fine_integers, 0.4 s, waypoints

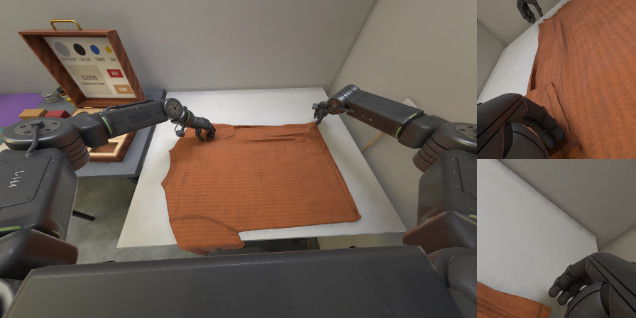R 655 -388 822, 0 0 -100, 97 -25 0, 32, tips 13 17 104, 18 62 105, 3 62 105, -10 63 102, -23 64 92. L 593 111 796, -1 0 -100, -37 93 0, 25, tips 13 -22 104, 18 -59 105, 3 -60 105, -10 -54 102, -24 -56 92. Base. Head -3 56. Camera 125 -5 1322, 55 -3 -83, -5 -100 0
65511,-38768,82150,-24801,-19226,-48,3188,1270,1745,10449,1777,6181,10533,303,6205,10517,-1034,6265,10240,-2315,6406,9177,59297,11114,79570,5833,-30819,-16,2472,1275,-2190,10432,1765,-5878,10465,336,-5967,10480,-1041,-5421,10219,-2364,-5583,9164,0,0,0,-517,9792

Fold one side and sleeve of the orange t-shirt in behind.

65232,-38705,80627,-24559,-19632,-19,3185,1262,1661,10428,1778,6129,10525,299,6195,10511,-1036,6201,10233,-2308,6392,9177,59323,11125,79503,5836,-30814,-16,2431,1278,-2159,10442,1765,-5859,10472,330,-6033,10482,-1044,-5456,10220,-2352,-5628,9160,51,3,-1,-520,9791
